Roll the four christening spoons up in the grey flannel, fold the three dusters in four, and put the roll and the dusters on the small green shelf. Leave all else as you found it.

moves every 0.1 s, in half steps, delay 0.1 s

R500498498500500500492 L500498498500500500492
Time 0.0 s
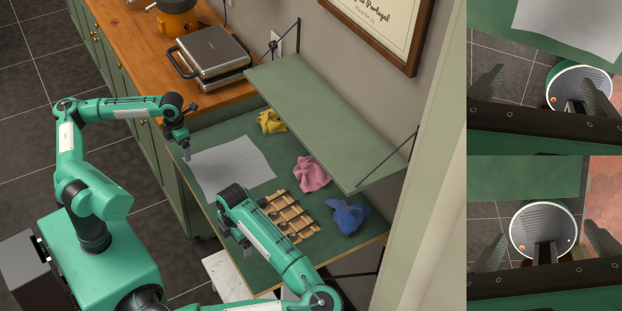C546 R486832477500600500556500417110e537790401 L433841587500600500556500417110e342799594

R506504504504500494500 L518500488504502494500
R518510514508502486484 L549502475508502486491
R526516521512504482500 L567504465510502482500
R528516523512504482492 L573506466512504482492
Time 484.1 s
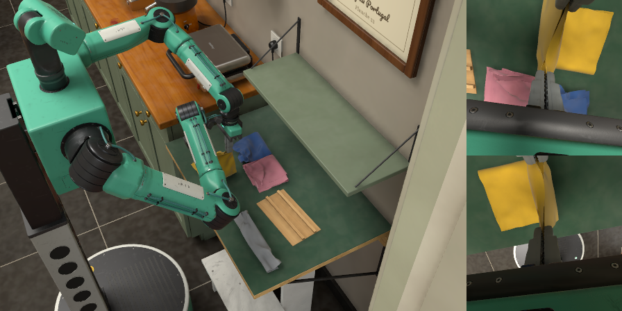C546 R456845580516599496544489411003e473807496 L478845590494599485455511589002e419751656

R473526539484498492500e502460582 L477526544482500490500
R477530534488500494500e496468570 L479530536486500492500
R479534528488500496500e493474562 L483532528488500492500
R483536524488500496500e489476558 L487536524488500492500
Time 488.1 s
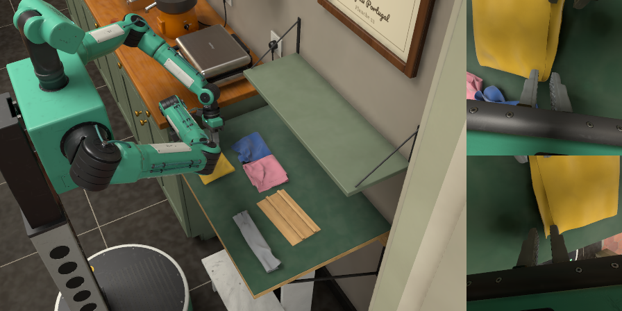C546 R442868606526593474542464416017e460798536 L464868617505592462458536583017e392768675

R500452498516500508500 L498452500516500506500
R500468500 L498466500510500504500
hold
R498498500500500500500
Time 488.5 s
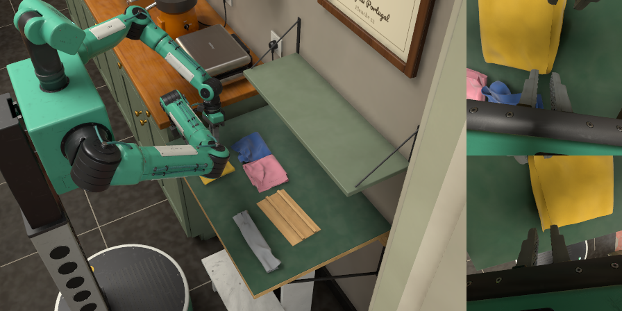C546 R442860606522596484543476413018e466795532 L464860617501596472456525586017e395761675

hold
hold
hold
R500498494 L500496494
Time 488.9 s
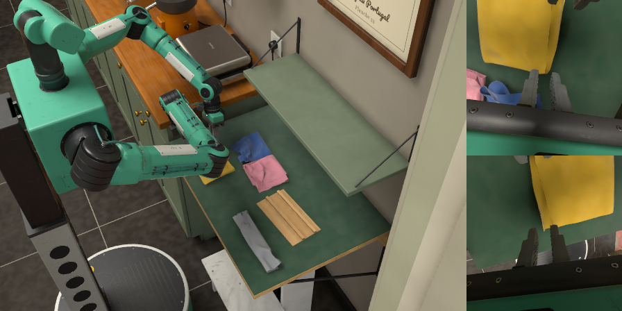C546 R442860607522596484543476413018e466795532 L464860617500596472456525586017e395761675

R500498494 L500496492
hold
hold
R504496486504498500503 L504492504502488504503
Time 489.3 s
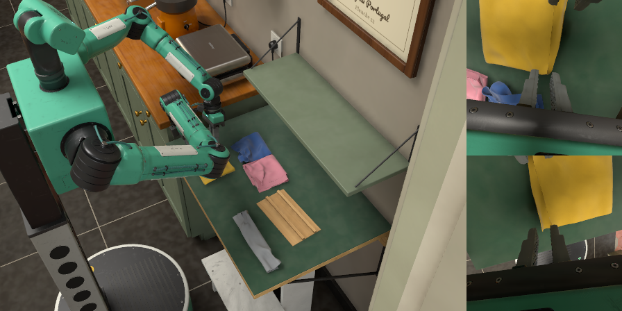C546 R442860606522596484543476413018e466795531 L464860617500596472456525586017e395761675

R513496476508498500506 L508486512502476508504
R517494472510498502500 L510482512502470510500e506488498
R515494472510498502504 L508484512502470510500e506486498
R513496474510498500500 L508486512502472508500
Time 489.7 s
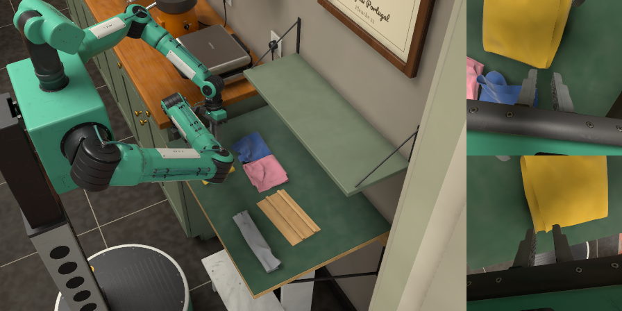C546 R444859603521597489544480413024e470796525 L465857619499596473443522579021e396759675

R513498476508498500500 L506488512502472508504
R514498478508498500500 L506488512504472508500
R514498478508498500504 L508490510504470508500
R514498478508500502500 L508492508502470506500
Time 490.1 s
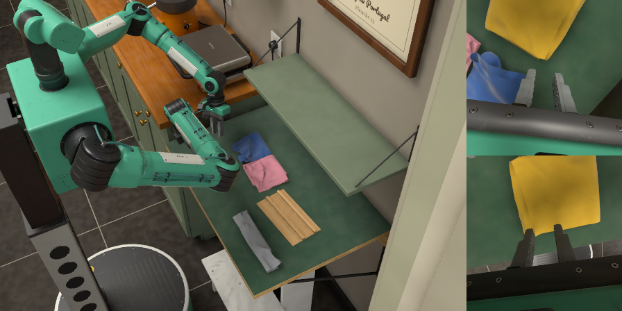C546 R448859598521598496546486412028e474796517 L467855622499597475425516565025e396757675

R514498478508500502500 L508492508502470506500
R516498480506498500500 L506494508502470506500e508492496
R516500482506498500504 L506494508504470504504
R518500482506498500500e517492472 L508492508504472504500
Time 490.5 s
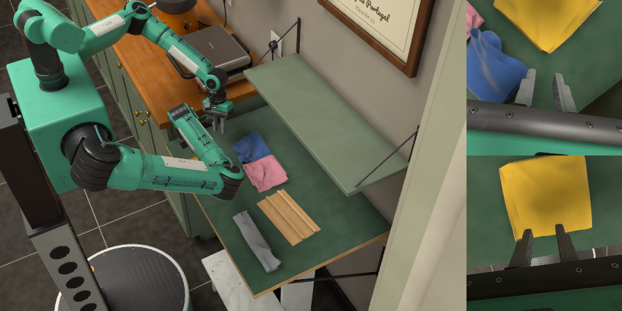C546 R451859594520598501547491412032e478796509 L469854624500597476412512546025e396755675

R518500482506500500500 L506494506502470504505
R518500482506500500500 L506496506502470504500
R518500484508498500504 L506494506504470504507
R518500484508498500500 L506494506504470506500
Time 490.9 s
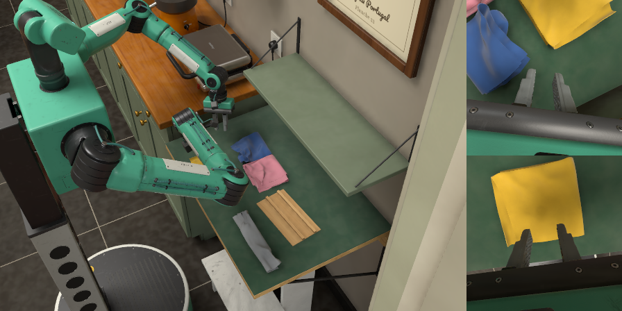C546 R455859590520598506547496412036e480795503 L471853627502597478403508524025e397754676

R516502484506498502500 L506496506502472506500e510492494
R516502486506498502500 L506496506502472504500
R516502488508500500504 L506496506502470504500
R512500488508500500500 L506498506502470504500
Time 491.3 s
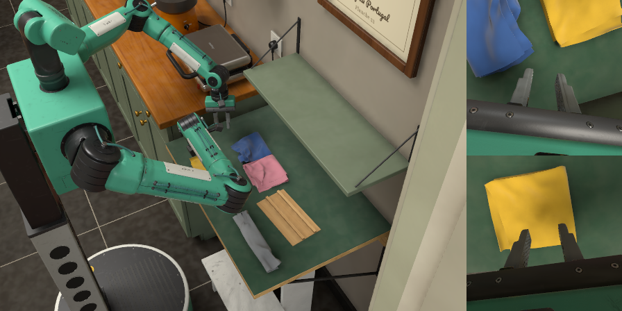C546 R459860587519598511549501413040e482795496 L472852628503598480400504502032e398752675

R512500490506498500500 L506496506504470504503
R512502492504498500500 L506496504502470504500
R510502490504500500500 L506498504500470502500
R508502490 L504500504500470500500
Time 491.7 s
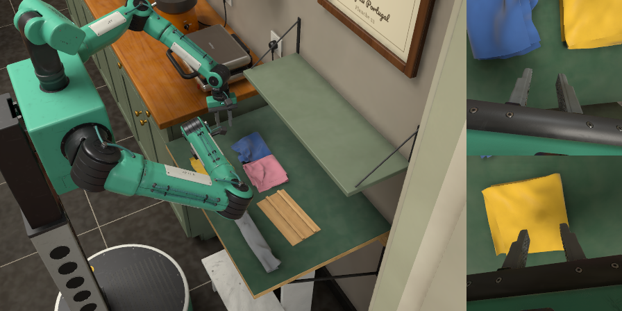C546 R462860586519597516550505413044e483795491 L474852630505598483402501479035e398751675

R508502492502500500500 L504498504498470498500e500498500
R508502494 L506498504498470498500
R508504492502498500500 L506498504498470500503
R508506492 L506500504498470500500
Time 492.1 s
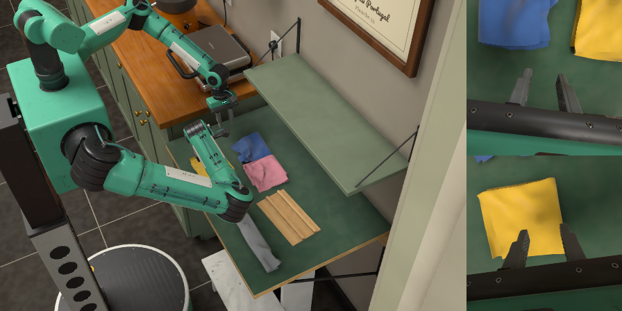C546 R465861584519597517549506413044e483794488 L475852631509598483410501457035e398751675

R508504494502500500503 L506498504500470498500
R506504494502500500500 L504500504500470498500
R506504494502500500500 L504500502498470498500e504496498
R506506494502500500500 L506500502498470498500
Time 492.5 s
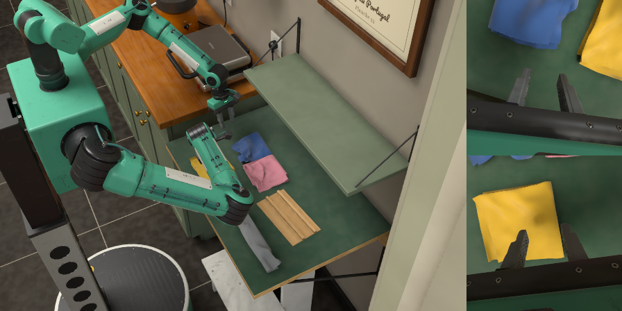C546 R466862583518596519550507414047e483795486 L477853633514598485422501437038e397751676

R506506494 L506500502498470500500
R504506496502498502500 L504502502498470500500
R502506498 L504502502498472498500
R500504498502500500500 L502500500500482498500
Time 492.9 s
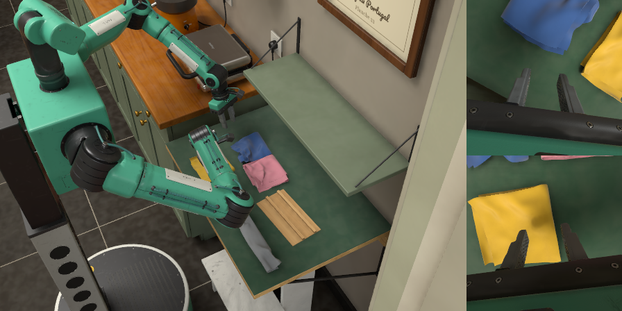C546 R468864582517596520551509414047e483795484 L478853633518598487439500421038e397750675

L500498500
hold
hold
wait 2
R498498502 L496498500
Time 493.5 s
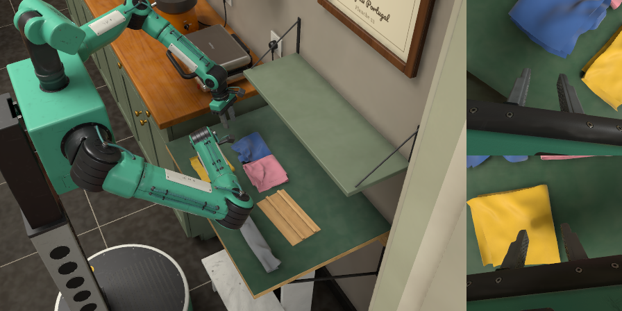C546 R468865582517596521551510414047e483795483 L479853634519597488445501416038e397750675

hold
L498498500
R498498498
hold
hold
